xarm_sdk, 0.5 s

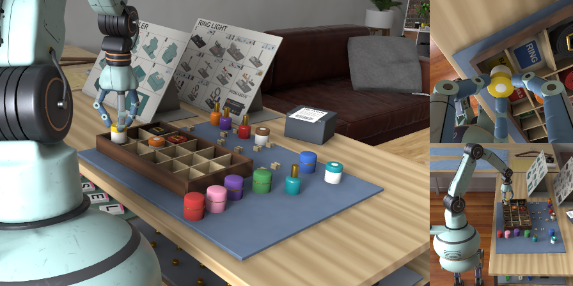R 277 -350 88, -2 1 -100, -79 -61 1, 33, tips 0 -25 146, 21 12 146, -21 12 146. Base. Camera -789 271 518, 70 -62 -36, -64 -76 6
arm.set_servo_cartesian([276.6, -350.1, 88.4, 179.4, 1.0, -52.6])
arm.set_gripper_position(197)
arm.move_thumb(0.0, -25.3, 145.9)
arm.move_index(21.2, 12.0, 145.8)
arm.move_middle(-20.8, 11.7, 146.3)
base.move(0.0, 0.0, 0.0)

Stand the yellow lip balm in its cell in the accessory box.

arm.set_servo_cartesian([277.3, -350.7, 63.3, 179.3, 1.3, -52.5])
arm.set_gripper_position(108)
arm.move_thumb(0.0, -19.2, 143.9)
arm.move_index(13.7, 7.5, 143.4)
arm.move_middle(-13.3, 6.7, 143.3)
base.move(0.0, -0.2, 0.0)
